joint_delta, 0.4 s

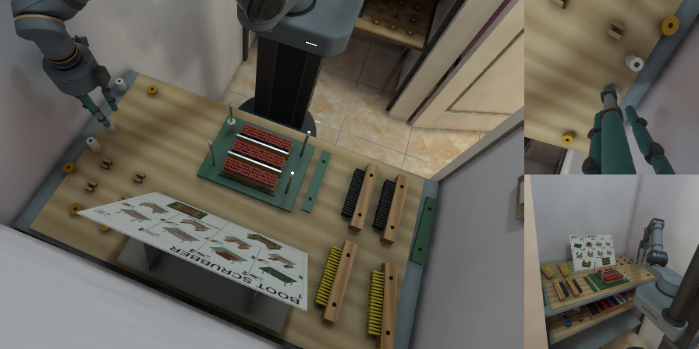R joints 13 27 47 72 -20 73 -130, 554 -330 85, -1 1 -100, 94 -35 -2, 44. Torso joints 757. Base. Camera 887 205 838, -40 -11 -91, -37 93 5

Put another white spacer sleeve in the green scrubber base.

R505496506489501499499500 B500500500
